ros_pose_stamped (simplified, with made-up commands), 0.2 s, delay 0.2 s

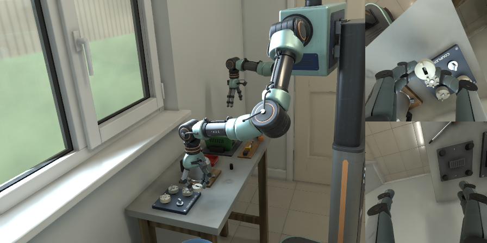R 598 -367 164, 0 0 -100, 0 100 0, 126, tips 0 -75 146, 12 74 147, -12 74 147. L 353 465 76, 0 0 -100, 47 88 -1, 32, tips 0 24 145, 12 -25 146, -12 -24 146. Base. Camera -322 1400 745, 57 -75 -33, -81 -57 -10
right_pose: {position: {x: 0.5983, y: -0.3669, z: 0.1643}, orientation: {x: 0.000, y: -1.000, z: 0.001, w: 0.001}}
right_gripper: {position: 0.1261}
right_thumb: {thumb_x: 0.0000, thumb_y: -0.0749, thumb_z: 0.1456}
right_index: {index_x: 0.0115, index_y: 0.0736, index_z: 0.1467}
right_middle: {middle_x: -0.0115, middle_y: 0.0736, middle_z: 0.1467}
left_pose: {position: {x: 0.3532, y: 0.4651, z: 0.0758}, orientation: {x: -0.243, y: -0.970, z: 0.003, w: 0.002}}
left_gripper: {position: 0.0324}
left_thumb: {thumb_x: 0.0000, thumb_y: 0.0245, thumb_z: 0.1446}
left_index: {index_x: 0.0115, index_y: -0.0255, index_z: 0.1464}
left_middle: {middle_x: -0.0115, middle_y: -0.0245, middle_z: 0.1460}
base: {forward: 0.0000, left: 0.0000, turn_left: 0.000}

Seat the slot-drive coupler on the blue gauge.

right_pose: {position: {x: 0.5984, y: -0.3669, z: 0.1640}, orientation: {x: 0.000, y: -1.000, z: 0.001, w: 0.001}}
left_pose: {position: {x: 0.3915, y: 0.5235, z: 0.0704}, orientation: {x: -0.318, y: -0.948, z: 0.000, w: 0.001}}
left_gripper: {position: 0.0177}
left_thumb: {thumb_x: 0.0000, thumb_y: -0.0040, thumb_z: 0.1319}
left_index: {index_x: 0.0115, index_y: -0.0005, index_z: 0.1375}
left_middle: {middle_x: -0.0115, middle_y: -0.0015, middle_z: 0.1380}
base: {forward: 0.0000, left: -0.0001, turn_left: 0.000}
